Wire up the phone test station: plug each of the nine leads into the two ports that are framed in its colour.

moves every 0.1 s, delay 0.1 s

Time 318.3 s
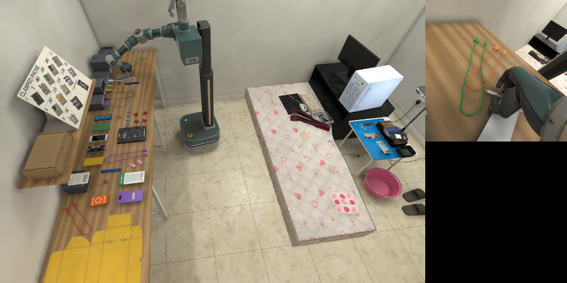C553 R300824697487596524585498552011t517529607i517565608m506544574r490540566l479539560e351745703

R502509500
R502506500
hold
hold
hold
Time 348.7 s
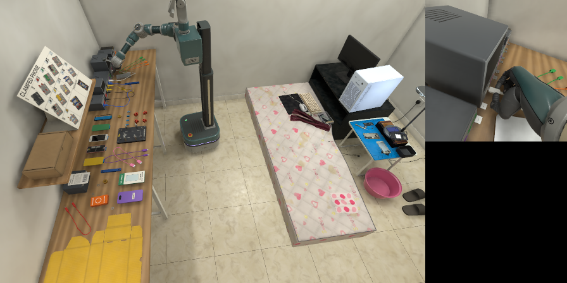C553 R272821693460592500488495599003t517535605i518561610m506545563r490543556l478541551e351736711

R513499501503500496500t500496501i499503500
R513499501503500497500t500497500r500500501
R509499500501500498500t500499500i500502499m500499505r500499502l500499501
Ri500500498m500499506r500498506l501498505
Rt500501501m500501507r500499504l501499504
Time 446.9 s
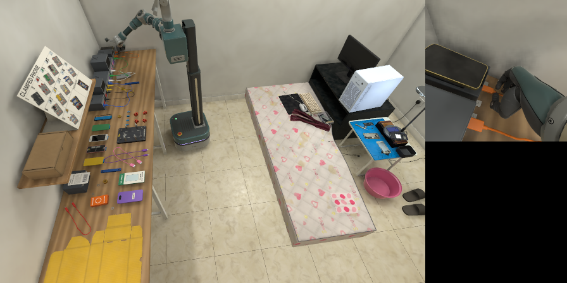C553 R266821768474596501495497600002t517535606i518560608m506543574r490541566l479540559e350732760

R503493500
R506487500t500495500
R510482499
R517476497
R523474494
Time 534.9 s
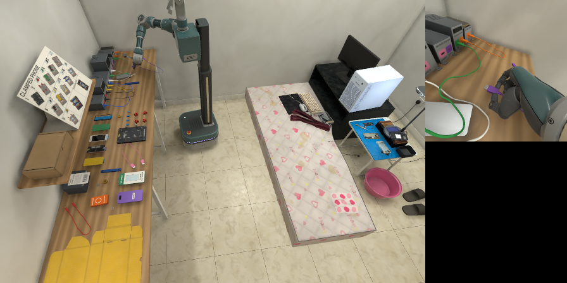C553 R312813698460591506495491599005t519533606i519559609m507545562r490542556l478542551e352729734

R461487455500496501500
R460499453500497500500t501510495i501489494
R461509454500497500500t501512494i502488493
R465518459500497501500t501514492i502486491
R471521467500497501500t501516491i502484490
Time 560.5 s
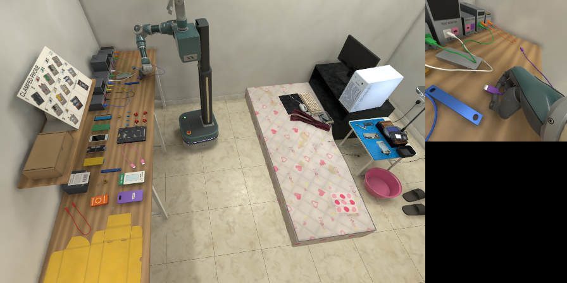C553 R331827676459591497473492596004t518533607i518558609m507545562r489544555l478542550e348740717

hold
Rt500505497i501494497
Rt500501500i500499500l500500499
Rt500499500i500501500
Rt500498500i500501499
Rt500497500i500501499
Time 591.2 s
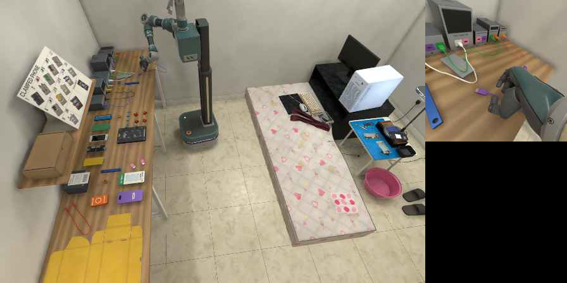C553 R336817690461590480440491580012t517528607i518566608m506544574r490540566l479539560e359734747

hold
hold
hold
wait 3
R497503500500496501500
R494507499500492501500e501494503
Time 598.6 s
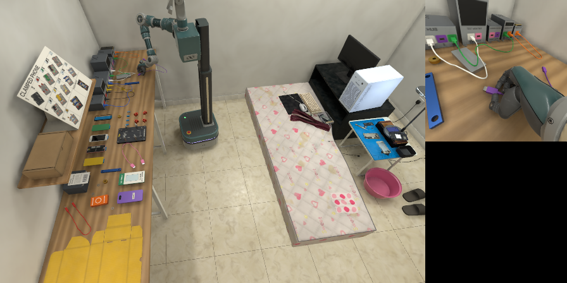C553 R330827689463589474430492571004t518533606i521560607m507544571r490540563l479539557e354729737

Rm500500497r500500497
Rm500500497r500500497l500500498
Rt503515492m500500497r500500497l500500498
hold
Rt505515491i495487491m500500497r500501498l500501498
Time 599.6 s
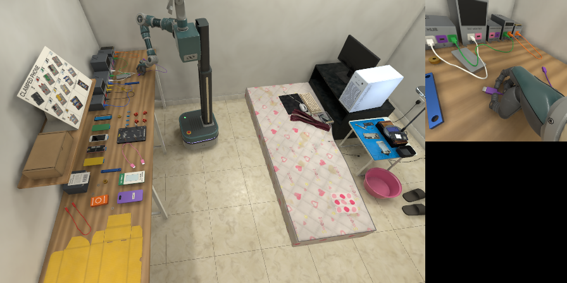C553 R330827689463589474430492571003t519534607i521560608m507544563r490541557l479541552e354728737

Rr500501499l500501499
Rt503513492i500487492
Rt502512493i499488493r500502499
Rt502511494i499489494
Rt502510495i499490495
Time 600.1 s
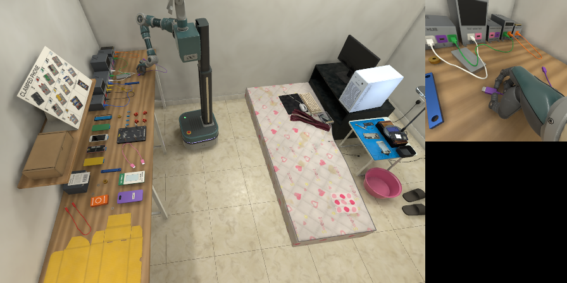C553 R330827689463589474430492571004t519533607i518559608m507545563r490543556l478542551e354728737

Rt502510495i502492496
Ri501492496
Rt501509495i501493496
hold
Rt500509496
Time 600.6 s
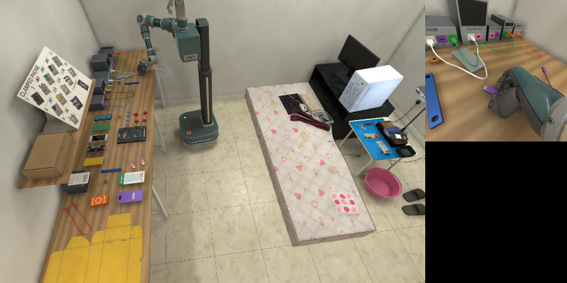C553 R330827689463589474430492571004t520533607i518559608m507545563r490543556l478542551e354728737

Ri501493497
Rt500508496
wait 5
R501499499500501499500t500511495i502491496
R499496499500502499500t500511494i502490495e504503508
R496491497500504500500e505504511
R492486495500507501500t500511494e504506507
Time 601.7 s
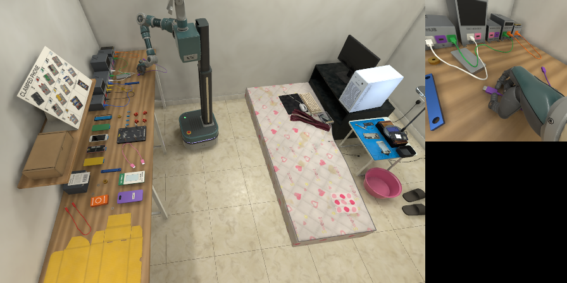C553 R329824688463590476433492574004t520533607i519560608m507545563r490543556l478542551e355729739

R486480490500512501500e500505498
R480479485501517500500e494502489
R474480480501522500500e488501475
R469483478501525500500e485501463
R463487476500527500500
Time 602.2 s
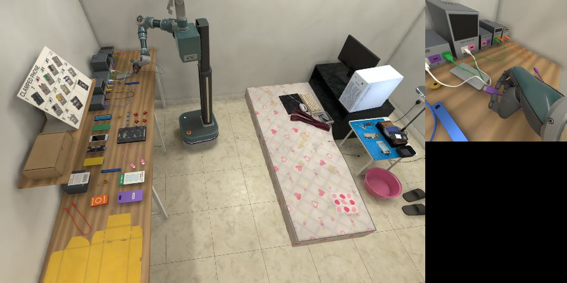C553 R316815681457590491463491592004t520533607i519560608m507545563r490543556l478542551e351731730

R457493477500527501500t499512494i502489494
R453501480500524501500
R450507484500520500500
R452509489500514500500
R458510494500508501500
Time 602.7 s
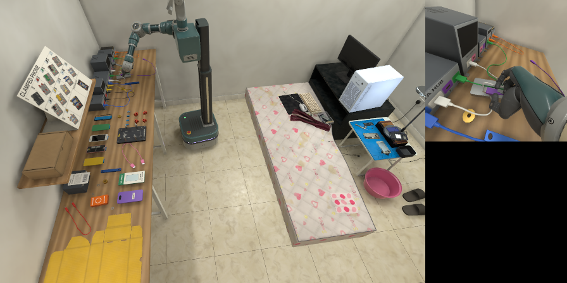C553 R293817674457590507496491599004t518534607i520560608m507545563r490543556l478542551e346737709

R470509498500503501500
R480506500
R491502500
R497500500
hold
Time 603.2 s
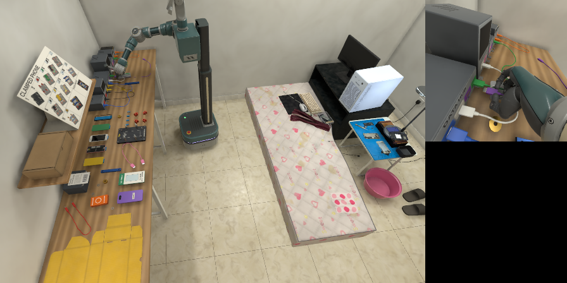C553 R284820673456590508499491600004t517534607i520560608m507545563r490543556l478542551e346740702

hold
hold
hold
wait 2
R503499498t502515492i501485492
R505498496t502516491i501485491
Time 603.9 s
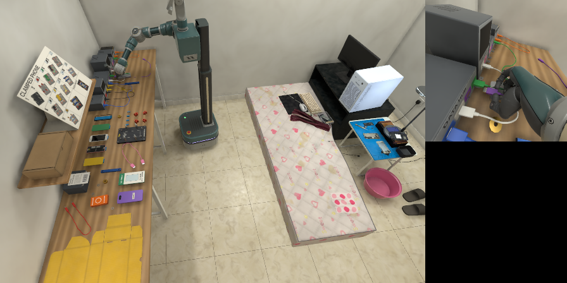C553 R284820673456589508499491600004t517533607i518560609m507545563r490543556l478542551e346740702

R507497492500499500500i502484491
R509497489500497500500i503484490
R508498489500496500500
R505500492500496500500
R502500495
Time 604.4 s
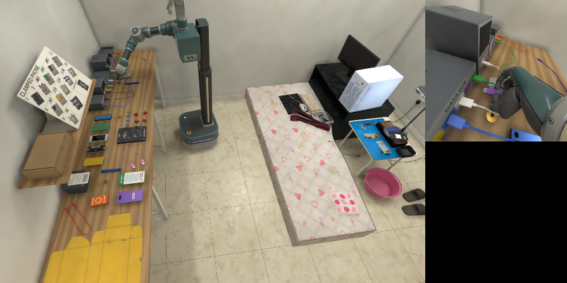C553 R287819669456590506494490599004t517533607i521559609m507545563r490543556l478542551e346740702

hold
hold
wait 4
Rt502520488i501482488
Ri501481487
hold
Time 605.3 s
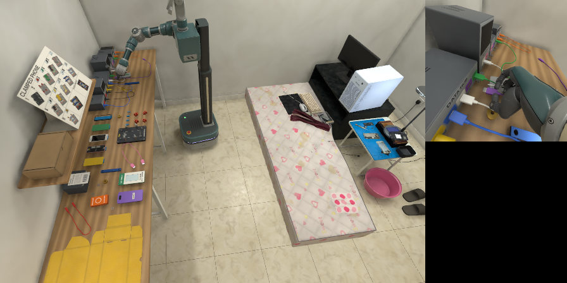C553 R287819669456590506494491599004t517533607i519559609m507545563r490543556l478542551e346740702

Rt503521487
hold
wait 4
R498500499499500501500
R493500498498500501500
R488501497497501501500
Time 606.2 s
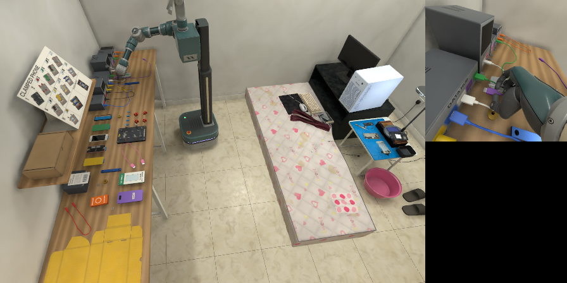C553 R285819668455589504494492600004t517533607i519559609m507545563r490543556l478542551e346740701

R485501496497502501500
R486501497497502501500
R490500498498501501500
R495499499499501501500
hold
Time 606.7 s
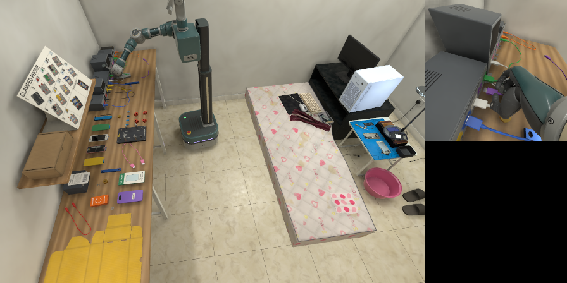C553 R279820667454589502496496600004t516533607i519559609m507545563r490543556l478542551e346741698

hold
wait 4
R500499500499500499500
R498499500498500498500
R496499500498501498500
R496499499499502499500
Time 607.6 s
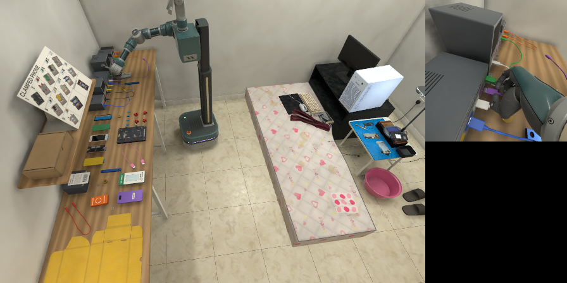C553 R277820667456590501498498600004t516533607i519559609m507545563r490543556l478542551e346741698

R497500498499503500500
R498499498500503500500
R498499499
hold
hold
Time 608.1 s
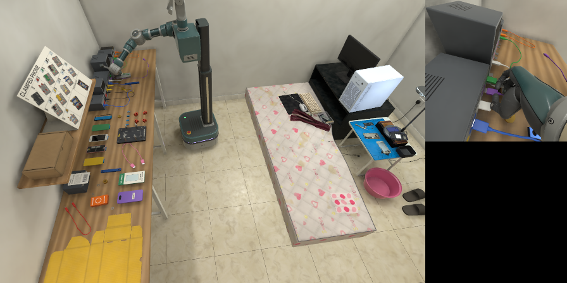C553 R277820667457590502501498600004t516534607i519559609m507545563r490543556l478542551e347742696

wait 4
R501499499500499500500
R503499500500498500500
R505499500500498500500
R507499501500498501500
hold
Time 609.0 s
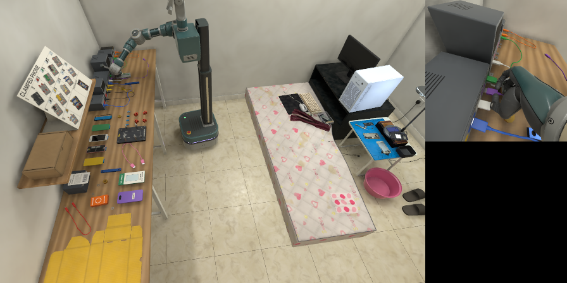C553 R278820667457590501499499600004t516533607i519559609m507545563r490543556l478542551e346741698

R504499500500499500500
hold
hold
hold
R501499500
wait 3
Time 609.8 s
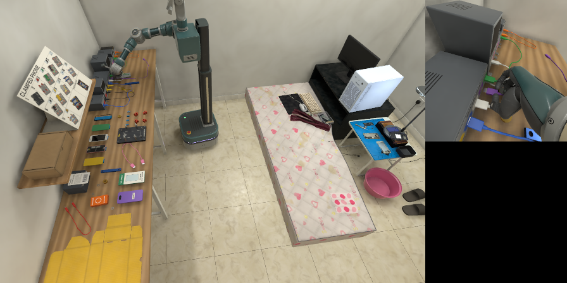C553 R279820667456590500497499600004t516533607i519559609m507545563r490543556l478542551e346741699

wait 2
R501499499500501500500
R501498499500501499500
R502497499499501498500
R502497500499501499500
hold
R501499500500501500500
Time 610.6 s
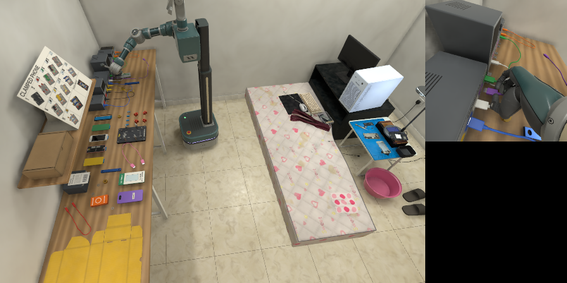C553 R279819667458591500499500600004t516533607i519559609m507545563r490543556l478542551e346741699

R501499499
hold
hold
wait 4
R500499499
R498499499
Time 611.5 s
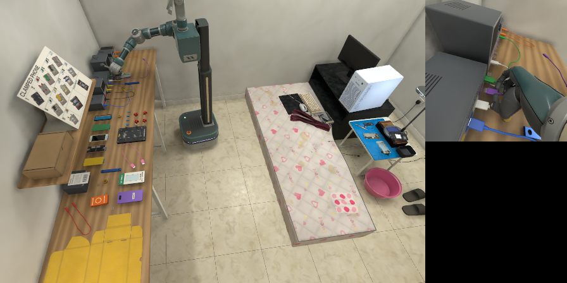C553 R279819667458591500500500600004t516533607i519559609m507545563r490543556l478542551e346741698

R497499499
R496499499
R497499499500501500500
R498499499500502500500
R498499499500502501500
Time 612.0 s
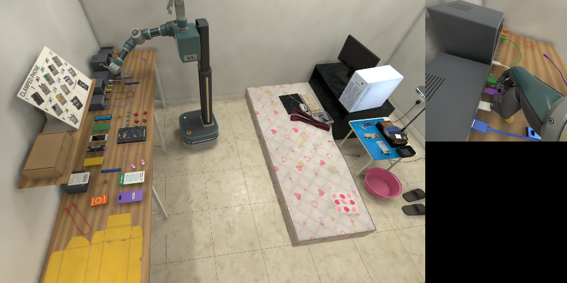C553 R277819667459591501501500600004t516534607i519559609m507545563r490543556l478542551e347742696

hold
hold
hold
Rt505521487i503480486
R500499499
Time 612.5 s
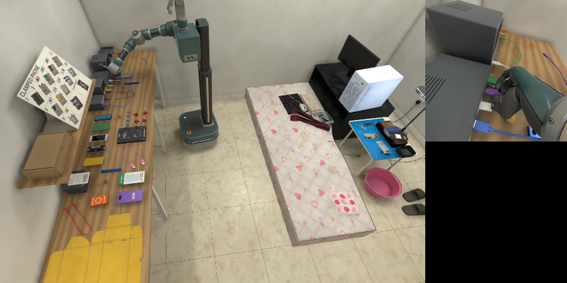C553 R277819667458591501502500600003t514534607i519560609m507545563r490543556l478542551e347742696

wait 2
R502499500500499500500
R505499500
R507499501500498500500
R507499501500498500500
R505499500
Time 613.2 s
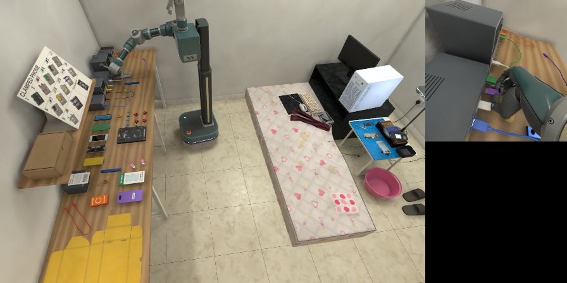C553 R278819667458591500500500600004t515534607i519559609m507545563r490543556l478542551e346741698

R503499499
hold
hold
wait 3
R506497500501500500500
R512495501503500500500
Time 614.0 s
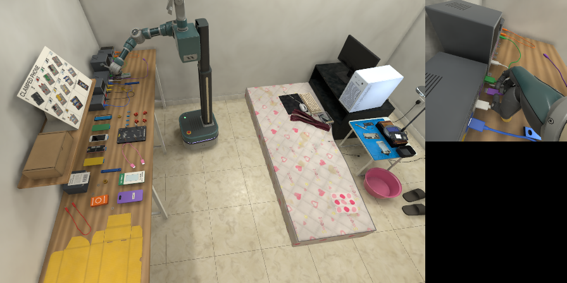C553 R279819667458591500499499600004t515534607i519559609m507545563r490543556l478542551e346741699

R523492503505500501500
R534490505506499501500
R547490507505499500500
R557492509503499500500
R563497510
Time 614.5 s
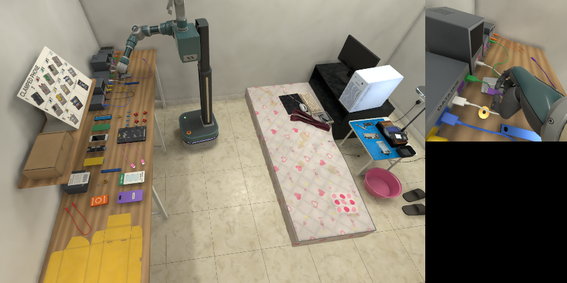C553 R301814671457590506498492600004t515534607i519559609m507545563r490543556l478542551e346736708

R564503511501499501500
R563510511
R559515510500499500500
R546519507
R532521505
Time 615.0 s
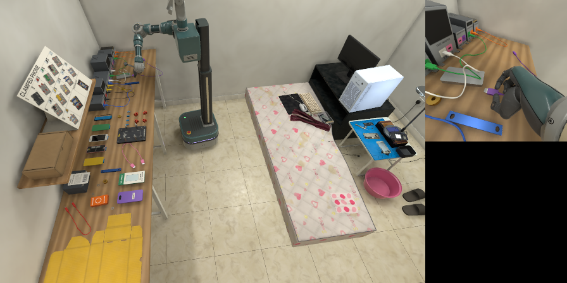C553 R327820675455589505496492600004t515534607i519559609m507545563r490543556l478542551e348740716

R517519502
R507515500
R502510500
R501506499
hold
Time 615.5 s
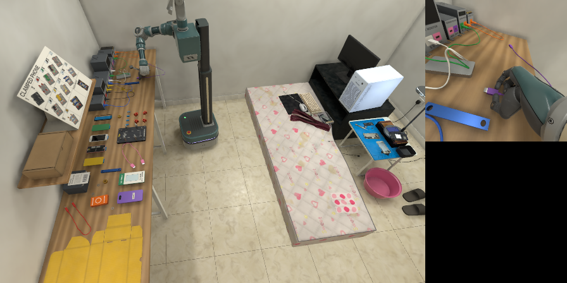C553 R331826676456589505496492600004t516534606i519560609m507545563r490543556l478542551e348745715

hold
Rt504520489
hold
R501500499
hold
hold
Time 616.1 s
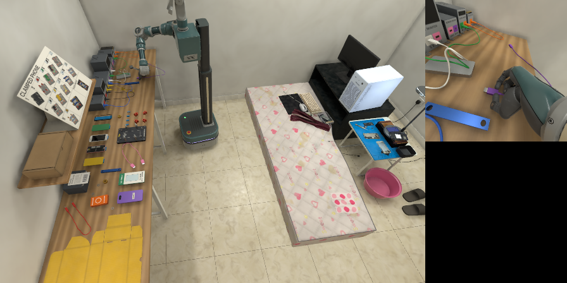C553 R331826676456590505496492600004t516534606i519560609m507545563r490543556l478542551e348745715

hold
R501499499
hold
hold
R501500500
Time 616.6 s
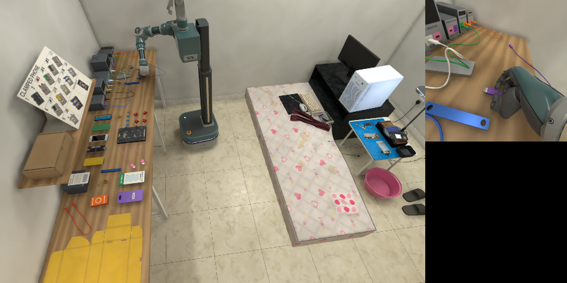C553 R331826676456590505496492600004t516534607i519560609m507545563r490543556l478542551e348745715

Rt503519489
Rt501510495i501490494
Rt500499500i500500501
Ri500501500
Rt500498500i500502500
Rt500497501i500503500
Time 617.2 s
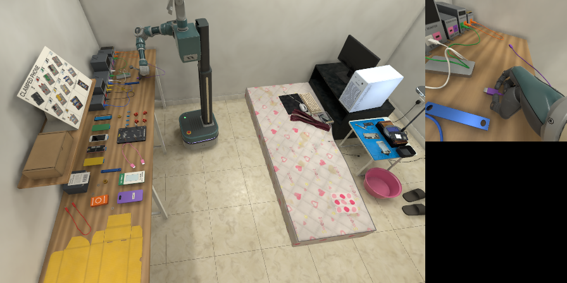C553 R331826676456590505496492600005t516533607i519560610m507545563r490543556l478542551e348745715

Rt500496500i500505499m500500501r500499501l500500501
Rt501498500i499503499m500499505r500498504l500498504
R501499499m500498507r500499503l500499503
Rt501500500i499500499m500499507r500498506l500499504
Rt501500500m500500506r500499504
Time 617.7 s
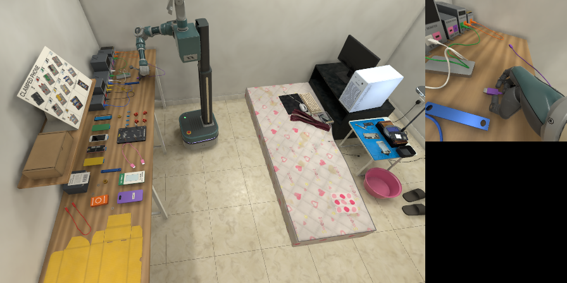C553 R331826676456590505496492600009t517530607i518564608m507543570r490541561l478541555e348745715

Rl501498504
Rm500501503r500500502
Rr500500502l501499503
Rr500500502
Rr500500502
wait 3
R502502500500495501500
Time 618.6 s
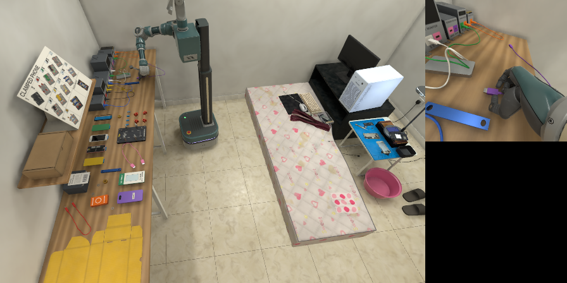C553 R331826676456590505496492600010t517530607i518564608m507544574r490540566l479539559e348745715

R502505501500490502500
R502505502500488502500
R502503502500489502500
R502503502501493501500
hold
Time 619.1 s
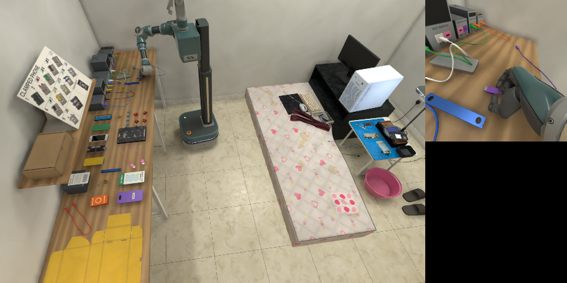C553 R331827676453588498480492598010t519530606i518564608m507544574r490540566l479539559e348744717

R502502500
Rt498503500i500497500
Rt498505500i500495500
Ri500495500
Ri501495500
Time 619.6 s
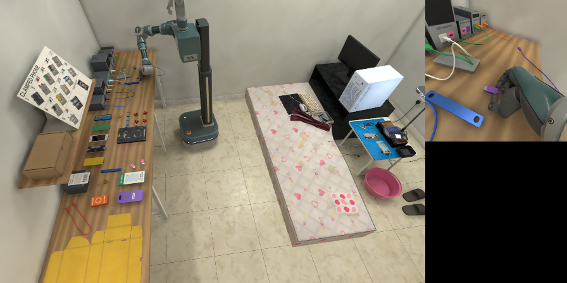C553 R331828676453588498479491597005t519533606i518561608m507544574r490540566l479539559e348744717

Rt499501499i501497498m500500499
Rt499505498i501494496m500500497r500500497l500500498
Rt500508496i502491494l501500497
Rm500500497r500500497
Rt500510496i502490495m500500497r500500497l501501497
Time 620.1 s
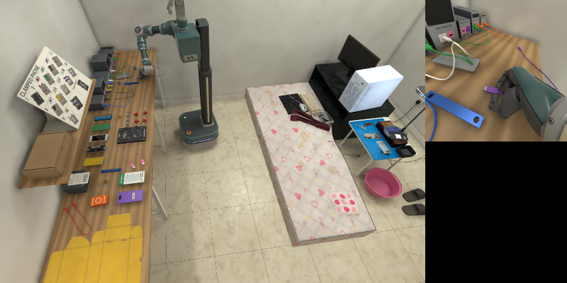C553 R331828676453588498479491597004t519533606i519560607m507544571r490540563l479539557e349744717

Rm500500497r500500497
Rm500500497l500500498
R501500499m500500497r500500497l500500498
hold
Rm500500497r500501497l500501498
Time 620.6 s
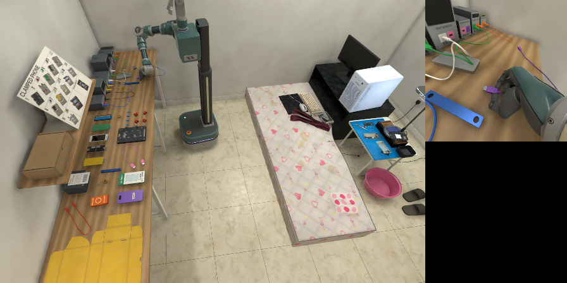C553 R331828676453588498479491597004t519533606i519560608m507544567r490540559l479540554e348744717

R501500500
R501499499
Rm500501498r499501499l500501499
hold
hold
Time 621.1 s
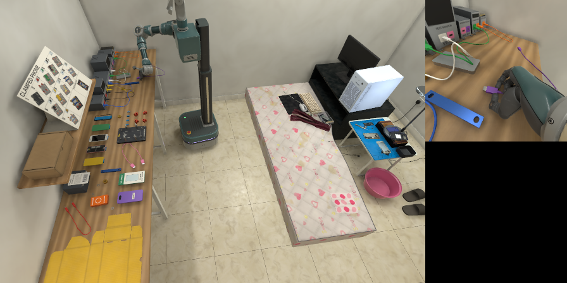C553 R331828676453588498479491597005t518533606i519560608m507545563r490542557l478541551e348744717

Rr500501499
Rt500504498i500495498r500501500
R501500500t501500500i500500501r500499500
Rt500499500i500501500r500499500
Rt500498500i500502500
